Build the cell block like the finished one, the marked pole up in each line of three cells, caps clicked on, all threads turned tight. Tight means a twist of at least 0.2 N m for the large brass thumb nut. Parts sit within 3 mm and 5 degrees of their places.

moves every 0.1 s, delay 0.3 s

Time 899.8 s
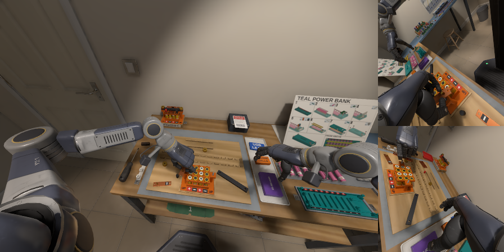C543 R575611310500600500449499586086t515496624i524597625m506597625r490541566l478539559e625555219 L496625314501600506404499529007t517469607i518438608m506455562r490458556l478458551e397567303

L501511498
L499506499
L499502499
hold
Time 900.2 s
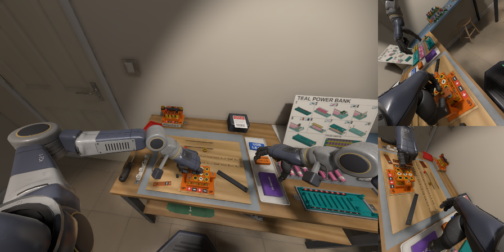C543 R575611310500600500449499586086t515496624i524597625m506597625r490541566l478539559e625555219 L500630313501600506401500513007t517469607i518438608m506455562r490458556l478458551e398568304

hold
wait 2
L498499500
hold
hold
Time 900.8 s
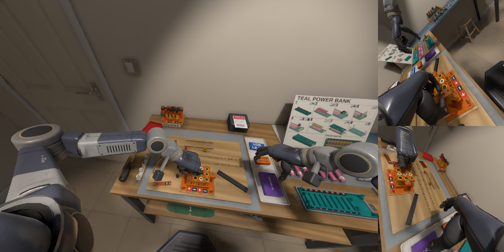C543 R575611310500600500449499586086t515496624i524597625m506597625r490541566l478539559e625555219 L500631313501600506401500514007t517469607i518438608m506455562r490458556l478458551e398568304

hold
L499501499502499501500
L499502499504499501500
L500501499505499501500
L500501499504498501500e503493503
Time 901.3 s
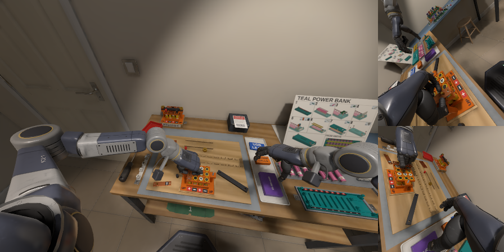C543 R575611310500600500449499586086t515496624i524597625m506597625r490541566l478539559e625555219 L499631313501600506401500513007t517469607i518438608m506455562r490458556l478458551e398567304

L500502499503499500500
L499503499
L499503499
L499503499
